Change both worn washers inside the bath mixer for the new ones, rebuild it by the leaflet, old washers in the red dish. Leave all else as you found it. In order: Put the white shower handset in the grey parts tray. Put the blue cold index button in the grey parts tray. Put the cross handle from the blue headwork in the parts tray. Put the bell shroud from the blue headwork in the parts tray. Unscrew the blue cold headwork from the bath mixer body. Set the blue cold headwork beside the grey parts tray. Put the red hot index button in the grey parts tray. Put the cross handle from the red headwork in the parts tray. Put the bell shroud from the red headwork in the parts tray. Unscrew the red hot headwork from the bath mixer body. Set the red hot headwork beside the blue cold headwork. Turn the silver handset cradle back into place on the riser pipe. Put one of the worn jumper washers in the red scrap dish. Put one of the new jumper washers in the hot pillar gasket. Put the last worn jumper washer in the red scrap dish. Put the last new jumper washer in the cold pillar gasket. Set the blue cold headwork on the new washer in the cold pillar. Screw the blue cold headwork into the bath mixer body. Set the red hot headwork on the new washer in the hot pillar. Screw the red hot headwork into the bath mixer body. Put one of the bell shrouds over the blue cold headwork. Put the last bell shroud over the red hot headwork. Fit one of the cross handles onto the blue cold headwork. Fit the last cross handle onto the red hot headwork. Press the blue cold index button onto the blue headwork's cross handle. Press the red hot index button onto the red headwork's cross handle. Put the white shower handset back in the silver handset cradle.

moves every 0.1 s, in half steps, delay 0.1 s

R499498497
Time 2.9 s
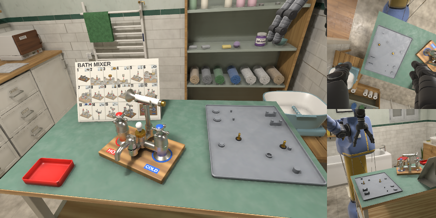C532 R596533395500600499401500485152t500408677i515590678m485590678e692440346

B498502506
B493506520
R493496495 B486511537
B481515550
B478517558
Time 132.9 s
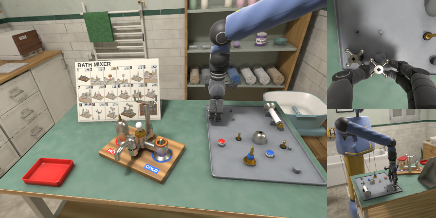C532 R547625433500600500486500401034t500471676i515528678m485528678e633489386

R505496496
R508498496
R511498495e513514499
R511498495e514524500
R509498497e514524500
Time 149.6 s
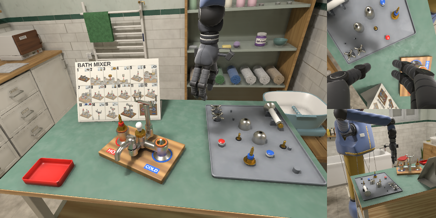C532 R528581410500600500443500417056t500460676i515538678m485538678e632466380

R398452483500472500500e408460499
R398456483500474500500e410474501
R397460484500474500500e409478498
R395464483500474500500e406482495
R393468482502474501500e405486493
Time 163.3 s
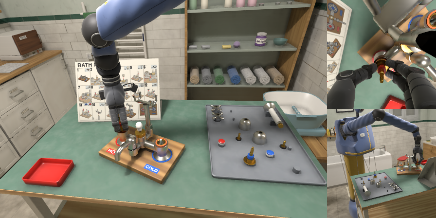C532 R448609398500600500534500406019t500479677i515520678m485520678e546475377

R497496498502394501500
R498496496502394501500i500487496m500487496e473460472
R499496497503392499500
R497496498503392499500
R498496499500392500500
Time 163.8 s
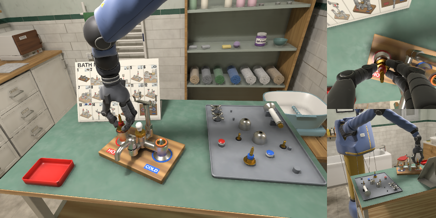C532 R448609398500600500595500470019t500479677i515520679m485520678e539463369

R498496499500392500500
R498496499502396501500e466468464
R498496499502402501500
R498496499502406501500e484490484
R497496501502408501500e497504501
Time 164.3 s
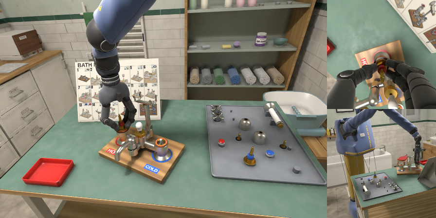C532 R448609398501600499572500570019t500479677i515520679m485520679e531453359

R497496501502410501500e501508506
R497496501502426501500e501508506
R497496501502446501500e499510504
R496496499502470501500
hold
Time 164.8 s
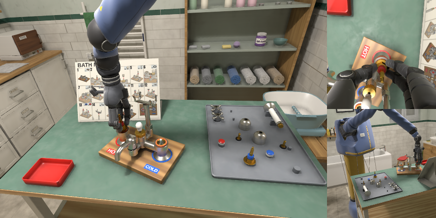C532 R448609398500600500512500599019t500479677i515520679m485520679e531452359

hold
R499498497500500500500
hold
hold
hold
R499498497500500500500
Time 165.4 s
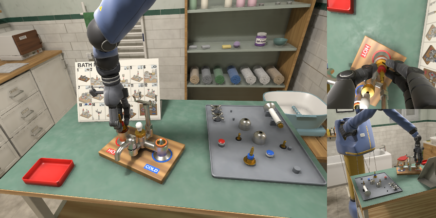C532 R448609398500600500510500600019t500479677i515520679m485520679e530452359

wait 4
R498496499500498500500t500507498i500494498m500494498
R496496499502498501500t500501500i500499500m500499500
R496496499502500501500t500498500i500502500m500502500e505516513
R496496499502508501500t500497500i500503500m500503500e511522520
R497496501500526500500t500496500i500505500m500504500
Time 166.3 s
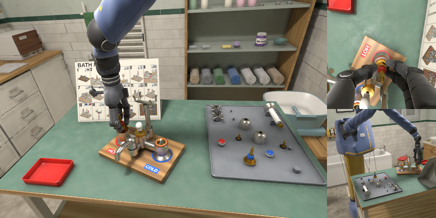C532 R448609398500600500509500600020t500478677i515520679m485521679e531453359

R498498499500548500500t500494500i500508500m500508500
R499498497500574500500i500506499m500506499
R499498497499596502500t500497499i500503499m500503499
R499500497499606502500
R501500498500606500500
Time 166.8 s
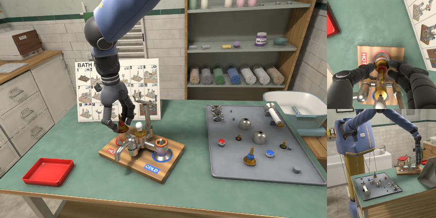C532 R447609398500600500560501580035t500471677i515528678m485528678e537459366

R499500497500606500500
R498498496500606500500
R499498497500606500500e513546524
R499498497500606500500
R499498497500604500500
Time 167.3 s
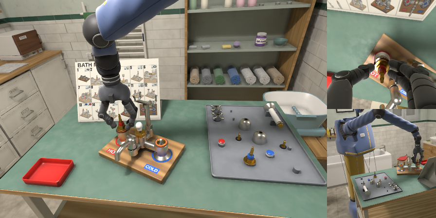C532 R448609399499600500600501492035t500470676i515528678m485528678e545471375

R501500496500602500500
R499498497500602500500e509544516
R499498497500602500500
R498498496498600499500
R499500497500600500500e504546512
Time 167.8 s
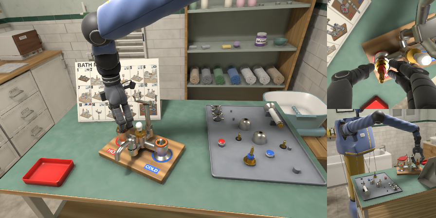C532 R448609399500600500548501413035t500470676i515528678m485528678e549482380

R499500497500602500500
R499498497500602500500e506538509
R499498497500600500500
R499498497500598500500
R501500496500596500500
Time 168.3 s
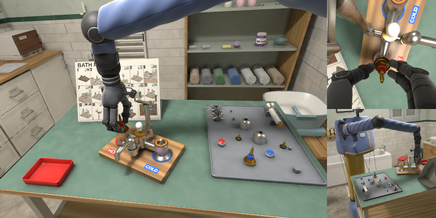C532 R448609399500600500456500410035t500470676i515528678m485528678e552492383

R499498497499596502500e501534506
R499498497500596500500
R499498497500596500500
R499500497500598500500
R499498497500598500500e499526502
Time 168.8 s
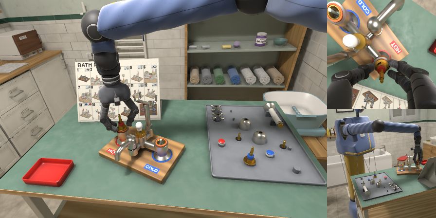C532 R448609398500600500402500480035t500470676i515528678m485528678e553501385

R498498496500594500500
R498496496500578500500e494504498
R498498496502556501500e493474495
R499496497502532501500
hold
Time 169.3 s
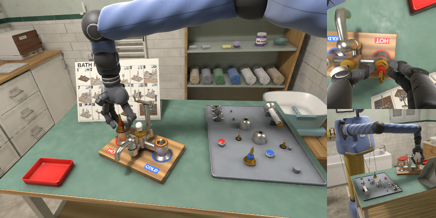C532 R447609399500600500416500555035t500470676i515528678m485528678e553502385

hold
hold
Rt500501501i500497500m500497500
Rt500510501i500489500m500489500
Rt500511500i500488500m500488500
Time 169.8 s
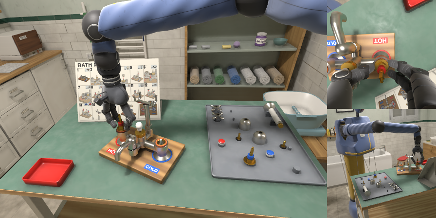C532 R448609399500600500419500559035t500470676i515528678m485528678e554501385

Rt500502500i500500499m500500499
Rt500508497i500494498m500495498
Rt500508497
Rt500509497i500494499m500494499
R499498497500486500500t500509497i500494498m500493498e492474494
R499500497500464500500t500510497i500493498
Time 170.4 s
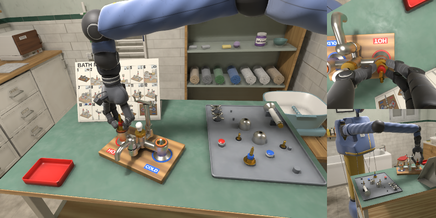C532 R448609398500600500419500559021t500477677i515520678m485520678e554501385

R499498497501438498500t500510497i500492498m500492498
R499498497501416498500
R499498497500404500500t500512496i500491497m500491497
R499498497500402500500e487470491
R499498497501402498500t500513495i500490496m500490496
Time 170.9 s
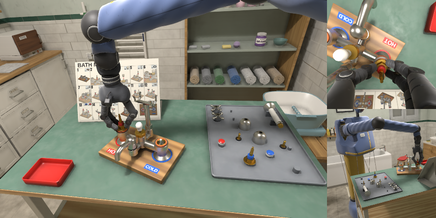C532 R448609398499600500400499500020t500477677i515520678m485520678e553493384

R499498497501400498500
R498498499501398498500t500514495i500489496m500489496e485468487
R499498497501398498500
R499498497501398498500e480464484
R499498497501398498500
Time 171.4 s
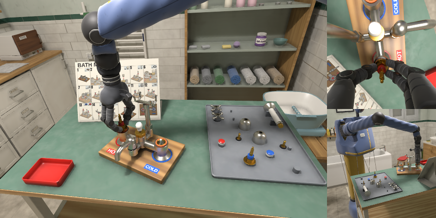C532 R448609399500600500434499425019t500478676i515520678m485520678e550483380

R499496497503398499500
R499496497502398501500e482462480
R499496497501398498500
R499496497501396498500
R498496499503394499500
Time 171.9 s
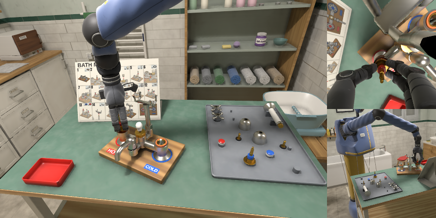C532 R448609398500600499525500403019t500478676i515520678m485519678e545471375

R498496499502392501500e473462472
R499496497502392501500
R498496499503392499500
R498496499503392499500
R498496499503394499500e464468465
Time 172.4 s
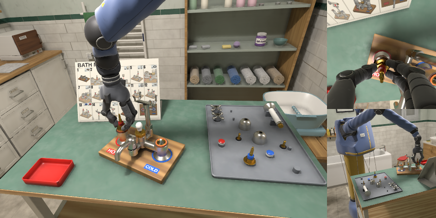C532 R448609398500600500598500480019t500479676i515521678m485520678e538460367

R498496499503394499500
R498496499502398501500
R497496501502404501500e485494487
R497496501503406499500e494506498
R497496501503408499500e498508503
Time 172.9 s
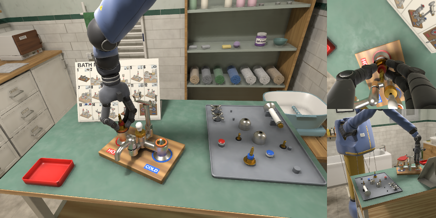C532 R448609398500600500572500570019t500479676i515520678m485520678e531452359

R497496501500416500500e498508503
R497496501500436500500e498508503
R497496501502460501500
R497496501502482501500e498508503
hold
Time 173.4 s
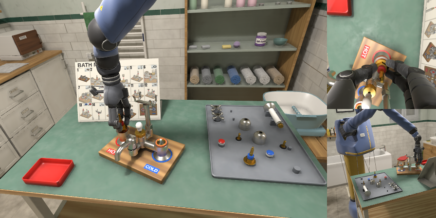C532 R448609398500600499513501599019t500479676i515520678m485519678e531452359

hold
R499498497500500500500
hold
hold
hold
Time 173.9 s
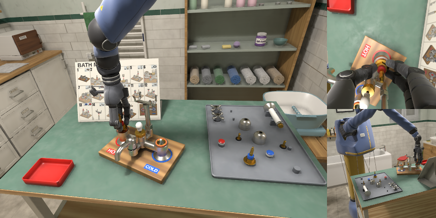C532 R448609398500600499510501600019t500479676i515520678m485519678e531452359

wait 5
R498496499502498501500t500507498i500494498m500495498
R496496499t500499500i500499500m500499500
Rt500498500i500502500m500502500e499516509
R496496499503506499500t500497500i500503500m500503500e506520516
R497496501502526501500t500497500i500505500m500505500e509522518
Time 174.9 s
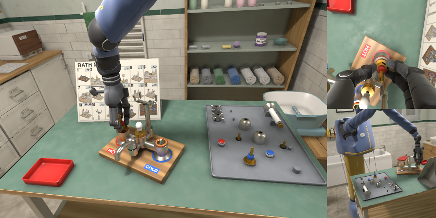C532 R448609398500600499509501600021t500477677i515520678m485520678e532452359

R498498499500548500500t500495500i500506500m500507500
R499500497500574500500t500495500
R499498497500596500500
R501498498499606502500t500499500
R499498497499606502500t500501500
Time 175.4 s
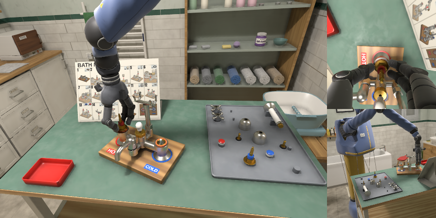C532 R448609399500600500560500580034t500470677i515527678m485527678e537458366

R499498497500606500500
R499498494500606500500
R498500496500606500500
R499500497500606500500e510548521
R499500497498604499500
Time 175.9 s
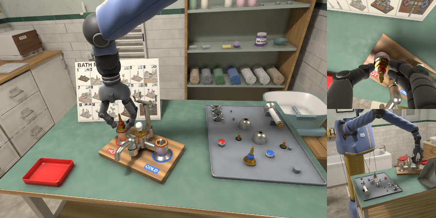C532 R448609399499600500600501492034t500471677i515527678m485528678e545471375

R499498497500602500500
R499498497500602500500
R499498497500602500500e509544516
R499498497500600500500
R498498496500600500500
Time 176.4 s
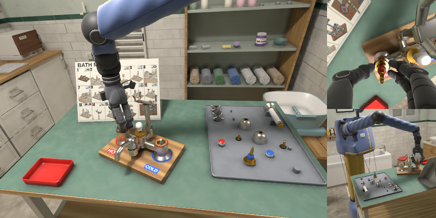C532 R448609399500600500557500418034t500471677i515527678m485528678e549482380

R501500496500602500500e505544511
R499498497500602500500
R499498497499600502500
R499498497499598502500e500536507
R499500497500596500500
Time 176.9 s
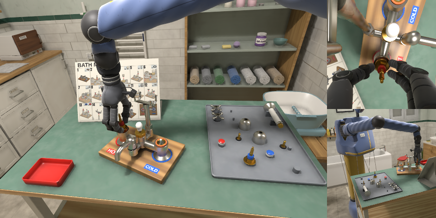C532 R448609399499600500456500410034t500471677i515527678m485528678e553492383

R499498497500596500500
R499500497500596500500
R499498497500596500500e496530502
R499498497500598500500
R499496497500598500500
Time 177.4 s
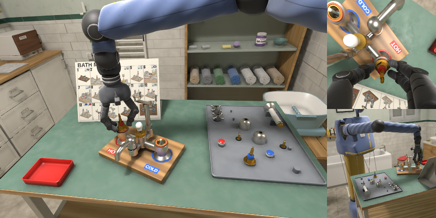C532 R448609399500600500402500480034t500471677i515527678m485528678e554501385

R499498497500594500500e499528502
R498500496500578500500e494504498
R498498496500556500500e493476495
R498496496500532500500e492472494
hold
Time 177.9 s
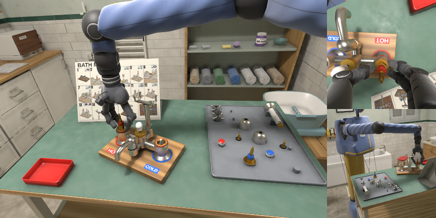C532 R448609399500600500416500555034t500471677i515527678m485528678e553502385

hold
hold
Rt500507500i500493500m500493500
Rt500512500i500488500m500488500
Rt500501500i500496500m500496500
